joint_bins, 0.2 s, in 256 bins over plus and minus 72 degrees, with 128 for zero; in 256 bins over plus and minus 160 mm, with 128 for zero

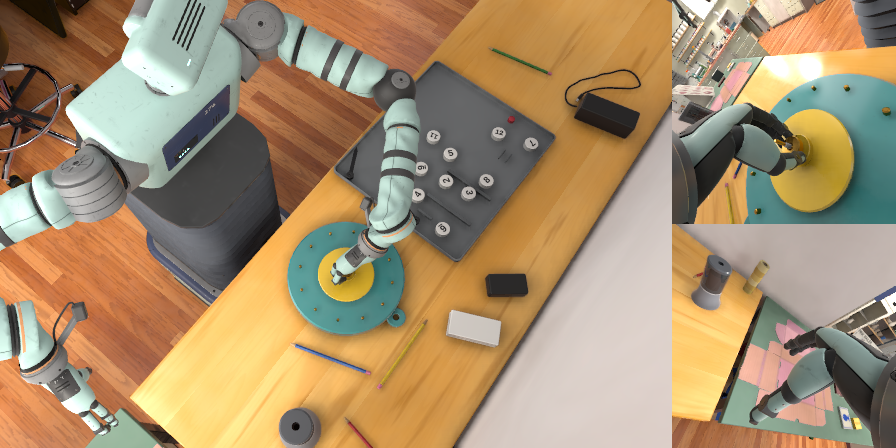R joints 126 142 -95 131 -121 88 -170, 362 -482 262, 1 0 -100, 94 -34 0, 81, tips 13 -10 103, 18 89 104, 3 90 105. L joints 84 39 -69 83 127 -72 -33, 518 0 58, 0 0 -100, 26 97 0, 20, tips 18 -23 104, 19 -57 105, 5 -54 104. Torso joints 157. Base. Camera 718 -310 1198, -23 31 -92, 79 61 1

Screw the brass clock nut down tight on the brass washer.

128 128 128 128 128 128 128 255 128 128 128 128 128 128 128 128 128 128 128 128 128 128 128 128 18 130 148 138 129 117 132 128 121 132 128 128 128 128
